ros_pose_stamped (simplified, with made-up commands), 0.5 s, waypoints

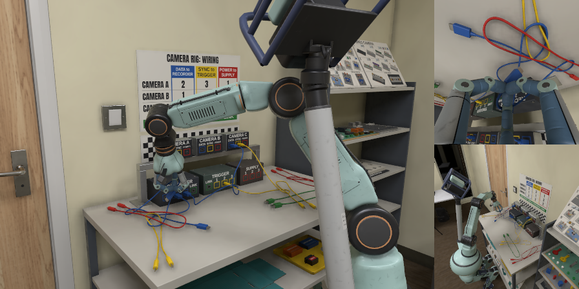R 456 271 953, 24 -30 -92, 94 31 14, 1, tips 0 -9 133, 6 3 131, -8 6 133. Base. Camera -403 773 1296, 77 -61 -20, -62 -79 0
pose: {position: {x: 0.4556, y: 0.2708, z: 0.9534}, orientation: {x: 0.585, y: 0.787, z: -0.050, w: 0.190}}
gripper: {position: 0.0010}
thumb: {thumb_x: 0.0000, thumb_y: -0.0093, thumb_z: 0.1326}
index: {index_x: 0.0055, index_y: 0.0029, index_z: 0.1307}
middle: {middle_x: -0.0078, middle_y: 0.0061, middle_z: 0.1335}
base: {forward: 0.0000, left: 0.0000, turn_left: 0.000}

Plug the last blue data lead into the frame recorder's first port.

pose: {position: {x: 0.4778, y: 0.2618, z: 0.9503}, orientation: {x: 0.777, y: 0.573, z: 0.120, w: 0.231}}
gripper: {position: 0.0000}
thumb: {thumb_x: 0.0000, thumb_y: -0.0049, thumb_z: 0.1294}
index: {index_x: 0.0020, index_y: 0.0010, index_z: 0.1285}
middle: {middle_x: -0.0009, middle_y: 0.0001, middle_z: 0.1274}
